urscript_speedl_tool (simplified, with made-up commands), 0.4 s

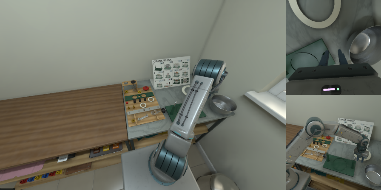R 524 586 546, 12 99 -1, 99 -12 -11, 30. Base. Head -14 46. Camera 697, 0 72 70, 100 0 0

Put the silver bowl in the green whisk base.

speedl(in_tool([-0.003, 0.123, -0.010, -0.02, -0.04, 0.34]), a=5)
rq_move(185)
set_base([0.000, 0.000, 0.000])
set_head([0.00, 0.00])
